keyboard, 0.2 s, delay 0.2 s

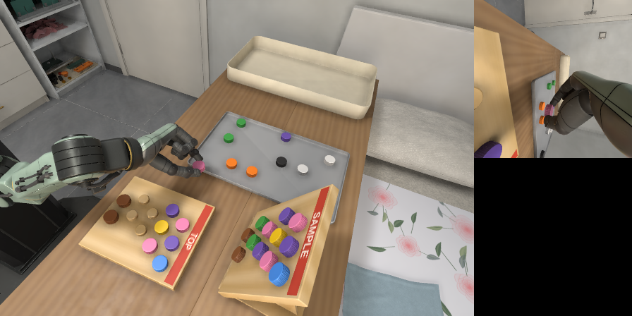R -78 497 397, 77 63 0, 3 -3 100, 13, tips 20 34 148, 21 78 149, 8 54 76, -13 52 67. Base. Camera 574, 4 76 65, 100 -5 0

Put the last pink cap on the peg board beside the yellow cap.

> a30 f4 s33 q2 x13
